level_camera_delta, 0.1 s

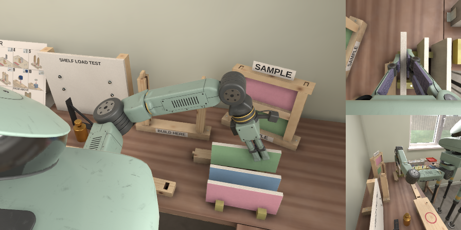R 255 587 564, 43 90 -8, -22 1 -98, 11. Base. Camera 708, -1 61 79, 100 2 0

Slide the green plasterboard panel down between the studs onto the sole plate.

R480465519505499490489 B500500500
